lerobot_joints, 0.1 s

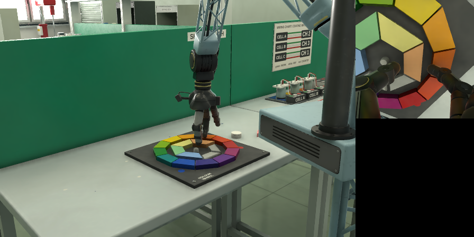R joints -42 37 -22 123 34 26 34, 551 222 40, 0 3 -100, 75 -66 -2, 55, tips 0 -42 176, 30 125 157, 0 36 178, -30 125 157. Torso joints 581. Base. Camera -628 779 496, 89 -35 -29, -37 -93 -3
{"j1.pos": -42.0, "j2.pos": 36.6, "j3.pos": -21.9, "j4.pos": 122.9, "j5.pos": 34.2, "j6.pos": 26.0, "j7.pos": 33.9, "grip.pos": 36, "thumb_x.pos": 0.0, "thumb_y.pos": -41.8, "thumb_z.pos": 176.4, "index_x.pos": 30.3, "index_y.pos": 124.9, "index_z.pos": 156.7, "middle_x.pos": 0.0, "middle_y.pos": 36.1, "middle_z.pos": 178.0, "ring_x.pos": -30.3, "ring_y.pos": 124.9, "ring_z.pos": 156.7, "t1.pos": 581.3, "forward.pos": 0.0, "left.pos": 0.0, "turn_left.pos": 0.0}

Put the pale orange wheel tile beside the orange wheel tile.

{"j1.pos": -43.7, "j2.pos": 34.7, "j3.pos": -25.5, "j4.pos": 123.7, "j5.pos": 34.8, "j6.pos": 28.0, "j7.pos": 38.9, "grip.pos": 40, "thumb_x.pos": 0.0, "thumb_y.pos": -40.7, "thumb_z.pos": 176.3, "index_x.pos": 30.3, "index_y.pos": 125.6, "index_z.pos": 156.7, "middle_x.pos": 0.0, "middle_y.pos": 42.6, "middle_z.pos": 178.4, "ring_x.pos": -30.3, "ring_y.pos": 125.6, "ring_z.pos": 156.7, "t1.pos": 580.4, "forward.pos": -0.1, "left.pos": 0.0, "turn_left.pos": 0.0}
